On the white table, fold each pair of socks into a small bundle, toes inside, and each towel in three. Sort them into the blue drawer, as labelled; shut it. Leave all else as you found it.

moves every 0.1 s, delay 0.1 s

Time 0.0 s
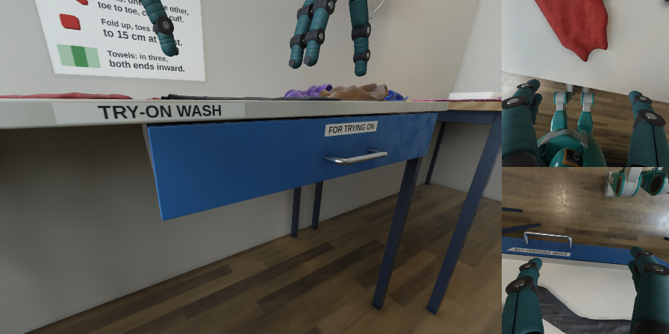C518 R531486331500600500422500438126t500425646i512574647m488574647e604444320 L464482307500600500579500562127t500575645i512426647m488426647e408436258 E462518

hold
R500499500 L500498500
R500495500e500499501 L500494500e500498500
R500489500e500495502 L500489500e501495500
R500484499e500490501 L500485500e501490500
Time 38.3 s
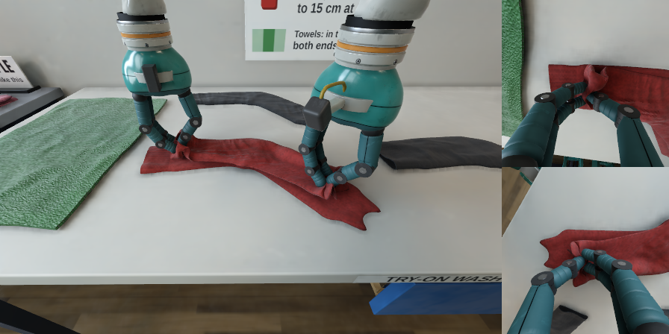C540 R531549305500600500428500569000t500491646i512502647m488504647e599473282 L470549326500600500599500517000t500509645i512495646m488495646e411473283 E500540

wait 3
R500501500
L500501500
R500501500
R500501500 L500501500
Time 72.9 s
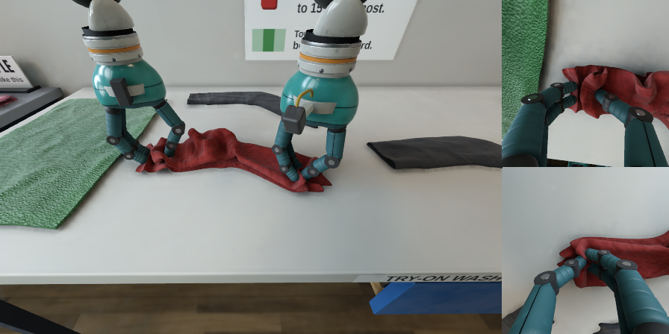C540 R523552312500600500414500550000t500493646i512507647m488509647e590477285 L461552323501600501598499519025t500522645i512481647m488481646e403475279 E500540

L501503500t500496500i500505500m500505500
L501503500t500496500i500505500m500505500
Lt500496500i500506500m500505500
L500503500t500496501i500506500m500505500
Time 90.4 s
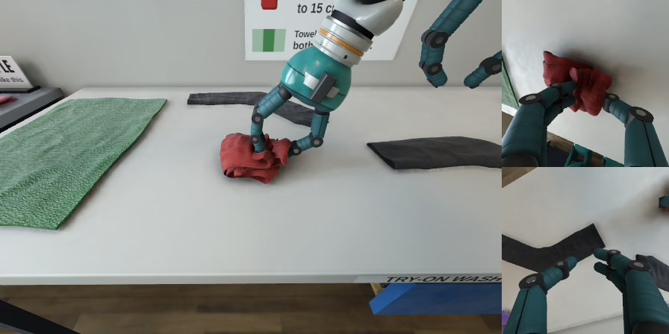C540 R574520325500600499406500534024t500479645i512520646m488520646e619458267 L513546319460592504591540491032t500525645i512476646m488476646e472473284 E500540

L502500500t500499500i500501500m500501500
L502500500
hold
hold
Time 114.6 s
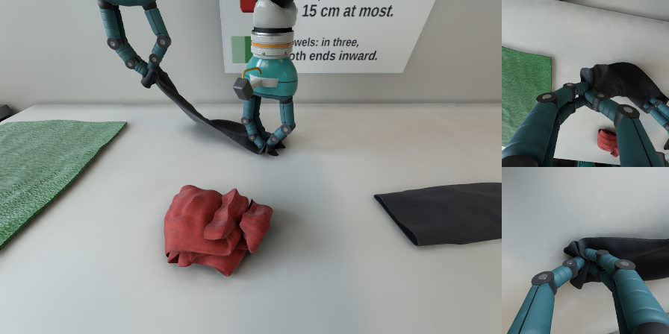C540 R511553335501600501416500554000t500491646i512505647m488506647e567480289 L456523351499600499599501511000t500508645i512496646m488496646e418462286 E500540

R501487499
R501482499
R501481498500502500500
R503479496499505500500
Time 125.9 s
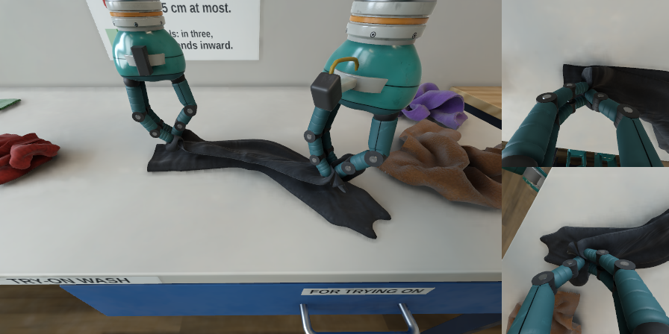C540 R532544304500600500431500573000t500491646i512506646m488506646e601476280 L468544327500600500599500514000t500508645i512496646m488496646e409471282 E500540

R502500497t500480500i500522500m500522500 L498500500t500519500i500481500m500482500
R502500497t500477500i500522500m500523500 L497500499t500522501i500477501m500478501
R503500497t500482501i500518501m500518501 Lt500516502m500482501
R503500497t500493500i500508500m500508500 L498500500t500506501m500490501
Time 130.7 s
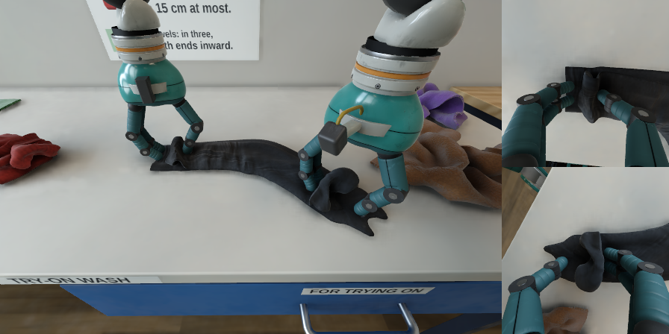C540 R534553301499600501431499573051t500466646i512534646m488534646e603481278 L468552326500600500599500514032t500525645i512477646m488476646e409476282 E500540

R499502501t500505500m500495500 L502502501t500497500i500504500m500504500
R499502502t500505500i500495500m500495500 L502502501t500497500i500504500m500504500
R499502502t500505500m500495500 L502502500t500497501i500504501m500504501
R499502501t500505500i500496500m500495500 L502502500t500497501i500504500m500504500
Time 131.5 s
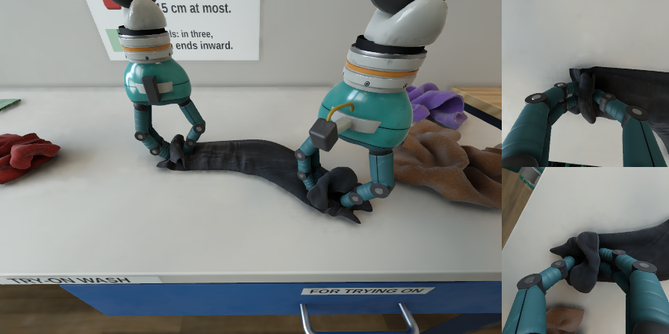C540 R532553302500600501431499573031t500477646i512525646m488525646e602481279 L470552326500600500599500514015t500517645i512486647m488486647e411476282 E500540

R499503502t500505500i500495500m500496500 L501503500t500495500i500505500m500505500
R499502501t500505500i500495500m500495500 L501503500i500505500m500505500
R499503501t500505500i500495500m500495500 Lt500496500i500506500m500505500
R499503502t500505500i500495500m500495500 L500503500t500495500i500506500m500506500
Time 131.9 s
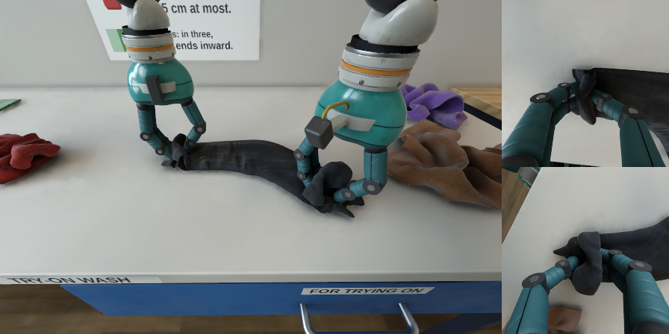C540 R531553303500600501431499573021t500483646i512520646m488520646e601481279 L471552326500600500599500514006t500513645i512490647m488490647e411476283 E500540

R499502502t500505500i500496500m500495500 Lt500499500i500506499m500506499
Rt500505500i500496500m500496500 Li500507499m500507499
R499503501t500506500i500496501m500496501 L499503500t500500499i500507499m500507499
R499502502t500506500i500496501m500496501 Lm500507499
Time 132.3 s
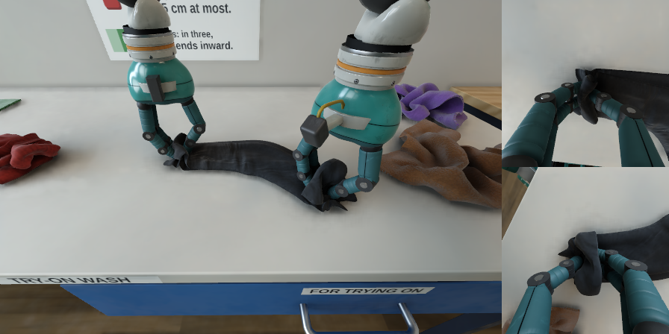C540 R531553304500600501431499573010t500488646i512516646m488516646e600481280 L471552327500600500599500514003t500513646i512494648m488493648e411476283 E500540

R499502502t500506499i500496500m500496500 Lt500489496i500508496m500508496
Rt500506499i500495500m500495500 Lt500479491i500514492m500514492
Rt500506499i500495500m500495500 Lt500473486i500519489m500519489
Rt500502499m500495500
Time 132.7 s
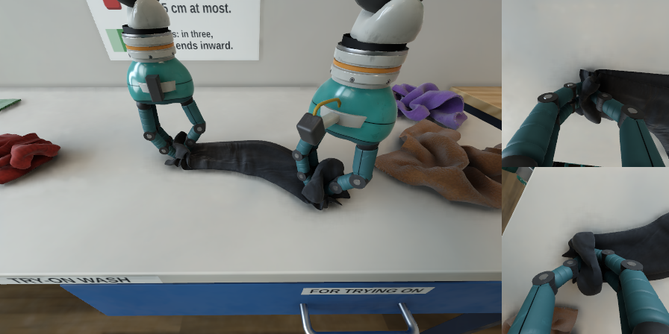C540 R530553304500600501431499573003t500492646i512512647m488512647e599481280 L471552327500600500599500514000t500513646i512497647m488495647e412476283 E500540

Rt500501499i500494500m500497500 Li500518490
Rt500507497i500496498m500495498 Lt500476487
R501503500t500517492i500489495m500488495
Rt500525486i500484491m500482491
Rt500526485i500481491m500481491
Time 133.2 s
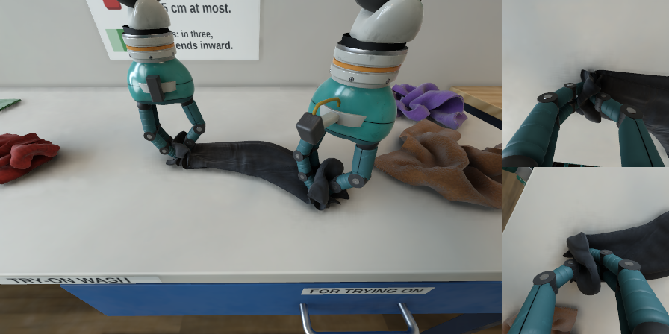C540 R530553304500600501431499573000t500493646i512509646m488510647e599481280 L471552327500600500599500514000t500511645i512497647m488496647e412476283 E500540

hold
Rt500525485i500482492m500481491
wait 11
R501499500 L499499499
R501495500 L499496499
R502493500500499500500 L499494500
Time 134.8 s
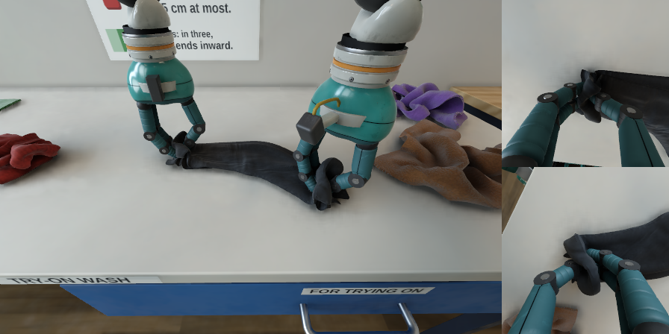C540 R530552304500600500431500573000t500494646i512509646m488510647e599481280 L470551326500600500599500514000t500511645i512497647m488496647e411476283 E500540

R502493500500497500500 L498495501
R503495499499496500500 L498497501
R505497499499495500500 L498498500
R506498499500495500500 L497499501
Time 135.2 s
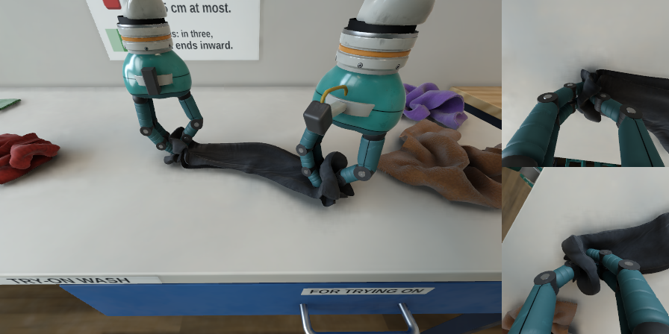C540 R531549304500600500428500570000t500494646i512509646m488510647e601479280 L470549326500600500599500514000t500511645i512497647m488496647e411475282 E500540

R506498498500496500500 L497500501
R506499498499496499500 L498500501
R505500499499497499500 L498500500
R503501500
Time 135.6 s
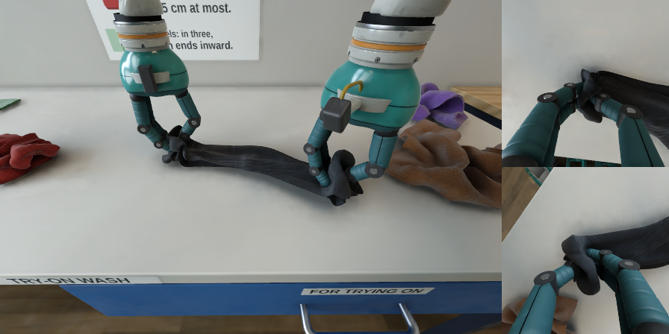C540 R534548304500600499424501564000t500494646i512509646m488510647e602478279 L469549327500600500599500514000t500511645i512497647m488496647e410474282 E500540

R501501499500499500500 L499501500
hold
hold
hold
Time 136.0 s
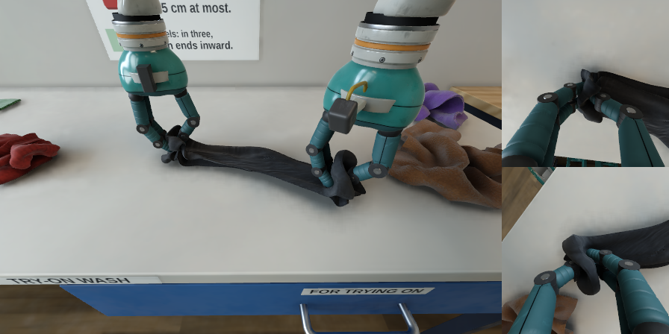C540 R534548303500600500423500564000t500494646i512509646m488510647e603478279 L469549327500600500599500514000t500511645i512497647m488496647e410474282 E500540

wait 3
R498496501500499500500 L499502500500501499500
R496492502500498500500 L499502500500503499500
R494489503500497500500 L499502500500503499500
R493489503500497500500 L500502500501503498500
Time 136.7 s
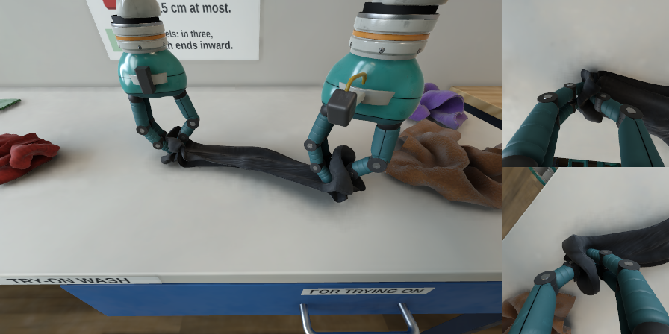C540 R532546304500600500421500562000t500494646i512509646m488510647e602477280 L469549327501600500599499511000t500511645i512497647m488496647e409475282 E500540

R492489504500497499500 L500503500501503498500
R490489505499496499500 L500502500500504498500
R487488507498495497500 L499502500500504496500
R485488508497494495500 L499501500500504495500
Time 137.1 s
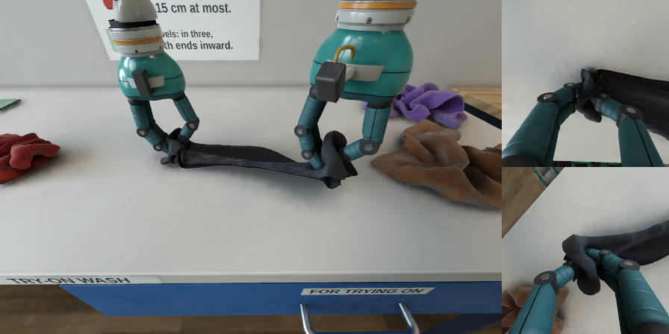C540 R527540307503600498417504556000t500494646i512509646m488510646e596475283 L468550327506600501600494505000t500511645i512497647m488496647e407476281 E500540

R483490508496493493500 L499501500500505494500
R482493509495493493500 L500502500500505494500
R480497510495493492500 L499501500500504494500
R479501511496492491500 L499500500500504493500
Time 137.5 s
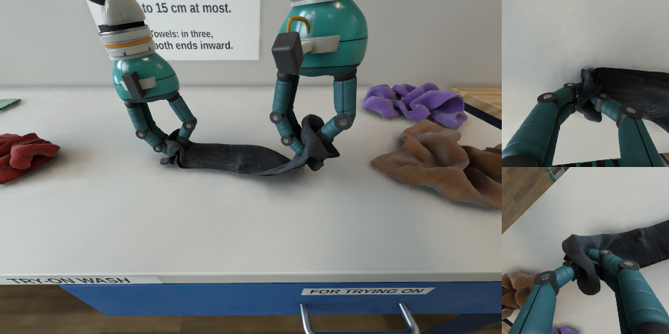C540 R519538311515598492413518546000t500494646i512509646m488509646e581472288 L468550327516599500599484499000t500511645i512497647m488496647e404477279 E500540

R479503511496492491500 L499501499500504492500
R480505510496493492500 L499501500500504492500
R482508508497494493500 L499500500499504493500
R485512507498495493500 L500500501499503494500
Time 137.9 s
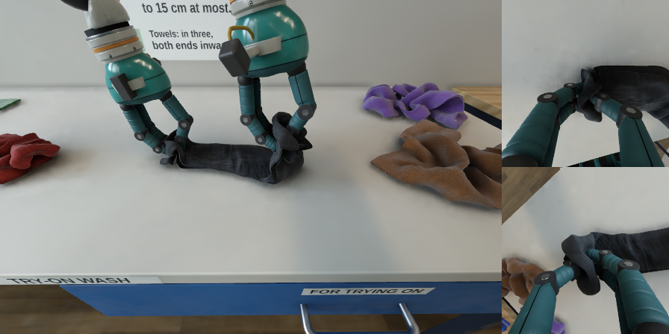C540 R512540315528595488412530536000t500494646i512509646m488509646e564473291 L468551327526596498596474493000t500511645i512497646m488496646e401479276 E500540

R488513507498496494500 L500500500500503495500
R490513505498496495500 L499501500500503495500
R492513504499497496500 L499501500500503496500
R493512503499499496500 L500500500499502498500
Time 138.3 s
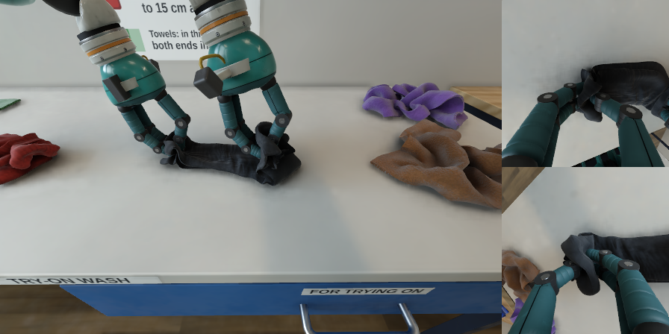C540 R508545317535593487413537531000t500494646i512509646m488509646e552476290 L468551327532595497594468489000t500511645i512497646m488496646e399481275 E500540

R494512503499499497500 L500500500499502498500
R495511502500499498500 L500500500500502498500
R497506500500499499500
R499502500
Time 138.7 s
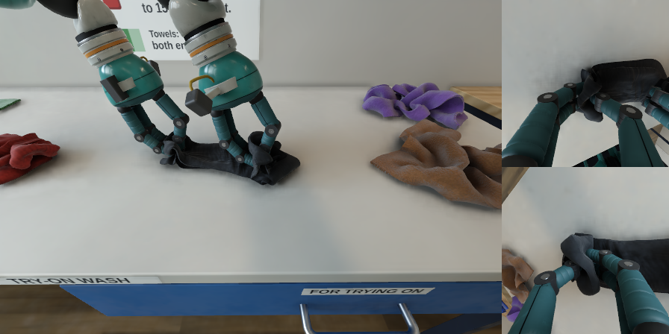C540 R506549318539591487414541530000t500494646i512508646m488509646e546478288 L468551327534594496593466487000t500511645i512497646m488496646e399481274 E500540

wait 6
Rt500524486i500484492m500483492
R499500500t500513491i500492495m500491495
R498500501t500494498i500506499m500505499
R498500501t500482500i500515501m500514500
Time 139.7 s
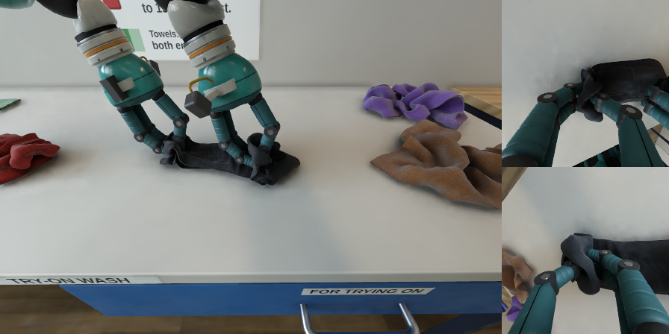C540 R506549318538591487414541530000t500494645i512509645m488509646e545478288 L468551327534594496593466487000t500511645i512497646m488496646e399481274 E500540

R498500501t500480501i500516502m500516501
Rt500483501
R499500500t500493500i500505500m500505500
R499500500t500499500i500501500m500501500
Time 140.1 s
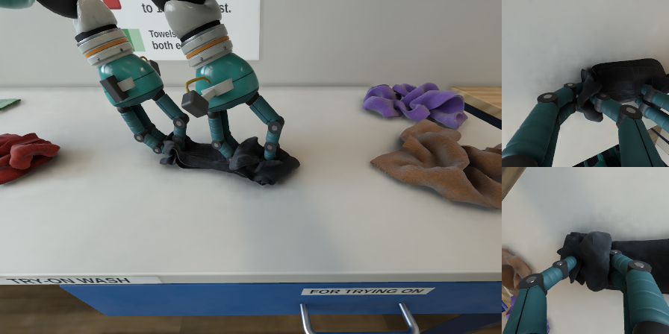C540 R505549318538591487414541530033t500474645i512524647m488524646e544478288 L468551327534594496593466487000t500511645i512497646m488496646e399481274 E500540

R498500501
hold
hold
hold
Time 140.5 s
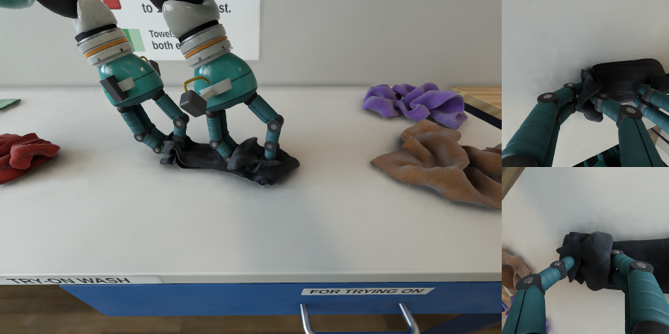C540 R505549318538591487414541530032t500475645i512524647m488524646e543478288 L468551327534594496593466487000t500511645i512497646m488496646e399481274 E500540

hold
R500493500
R501485500
R502481500e504486502
R503480499e507485503
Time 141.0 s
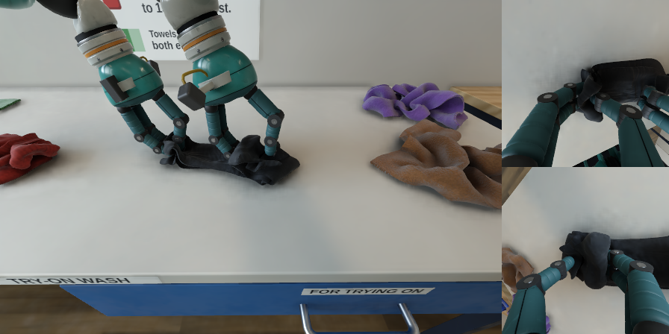C540 R505545318538591487413540530032t500475645i512524647m488524646e545475288 L468551327534594496593466487000t500511645i512497646m488496646e399481274 E500540

R505477498501500504500
R509477496502501509500
R514473496504500512500
R518473494504500513500
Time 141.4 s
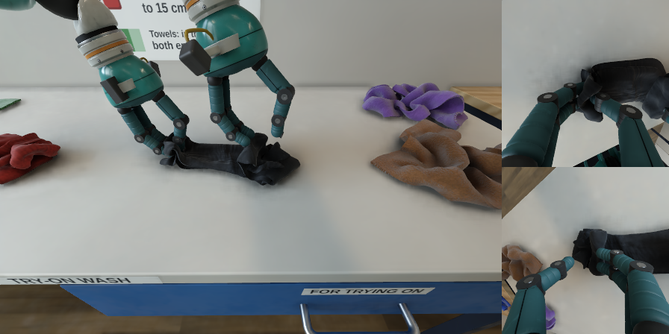C540 R507535317530595490410532531032t500475645i512524647m488524646e559469291 L468551327534594496593466487000t500511645i512497646m488496646e399481274 E500540

R521477494503499512500
R523481494503498510500
R525485494502497507500
R528487495501496505500
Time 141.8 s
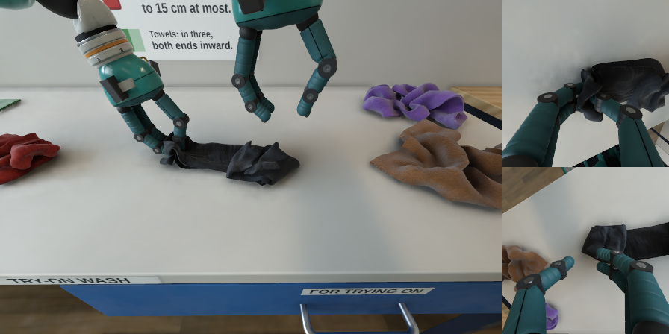C540 R516526315514599496406515530032t500475645i512524647m488524646e579466289 L468551327534594496593466487000t500511645i512497646m488496646e399481274 E500540

R529489496501495505500e536492489
R529490497501495505500
R529492497500496504500
R528495497500497504500
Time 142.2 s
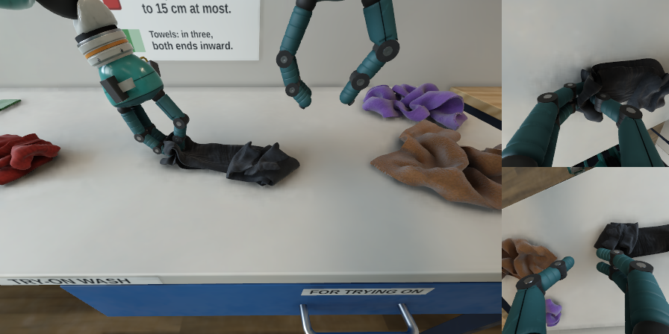C540 R529521313507600498403507523032t500475645i512524647m488524646e594463284 L468551327534594496593466487000t500511645i512497646m488496646e399481274 E500540

R526496498501497503500
R524497498501497503500
R523498498500497503500
R521499499500498502500
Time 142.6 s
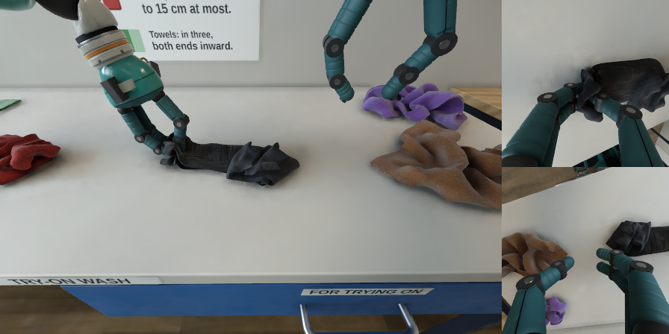C540 R540520312502600500402502519032t500475645i512524647m488524646e606463278 L468551327534594496593466487000t500511645i512497646m488496646e399481274 E500540

R513500500500499501500
hold
hold
hold
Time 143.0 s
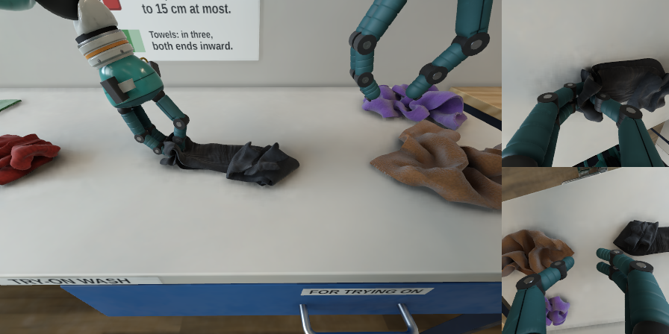C540 R544519312500600500402500517032t500475645i512524647m488524646e609463276 L468551327534594496593466487000t500511645i512497646m488496646e399481274 E500540

R502499500 L502494500500500501500
R504499500 L504488500500501502500
R506499500 L505486500500501503500
R506499500 L505487499
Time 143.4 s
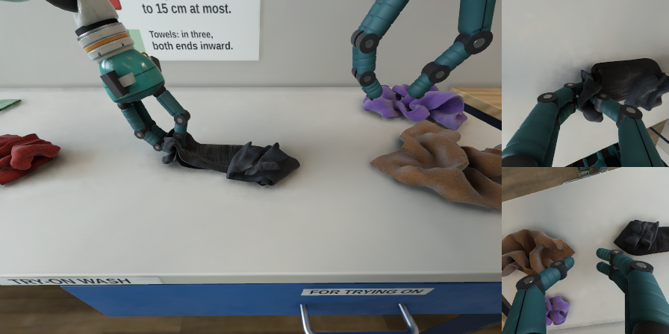C540 R546519312500600500402500518032t500475645i512524647m488524646e610462275 L469547327531595495594468487000t500511645i512497646m488496646e400479276 E500540

R506499500 L506485499501500502500
R506499499 L506485499501500503500
R506499499 L507485500500501504500
R507499500 L509485500500501504500
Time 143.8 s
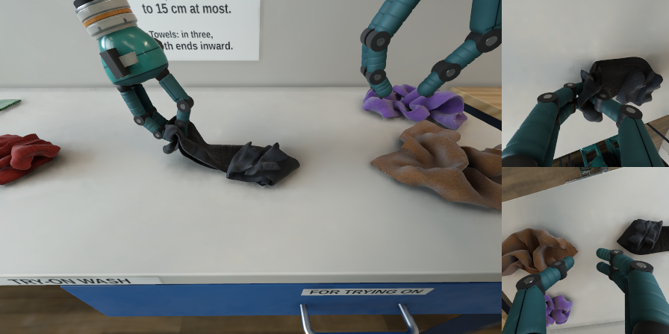C540 R548519312500600500402500518032t500475645i512524647m488524646e612462274 L472542326528596496595472486000t500511645i512497646m488496646e402475277 E500540

R508499500500499500500 L511485499500501504500
R508498500 L512485498501501505500
R508498500500499500500 L515484499501501506500
R508498500 L517483499501501506500
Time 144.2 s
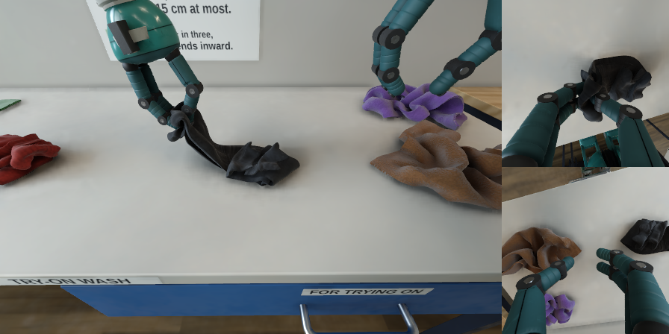C540 R551518312500600500401500517032t500475645i512524647m488524646e614461272 L476535326521598497597479485000t500511645i512497646m488496646e407471281 E500540

R509498500500499500500 L520483498501501507500
R509498501501498500500 L522484497501502508500
R509498501 L524487497502502508500
R509498500500499500500 L526491497502501508500
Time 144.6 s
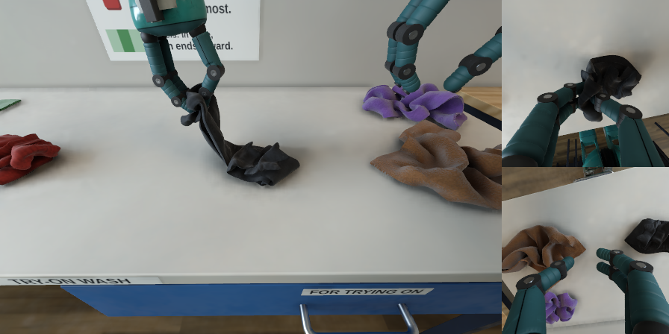C540 R555517312500600500401500514032t500475645i512524647m488524646e617461270 L485528325510599498598490482000t500511645i512497646m488496646e417465286 E500540

R510498500499499500500 L526496496501501508500
R511498500500498500500 L526500496502502509500
R510498500 L527502495502502509500
R510498500500499500500e506494494 L528503494502501509500
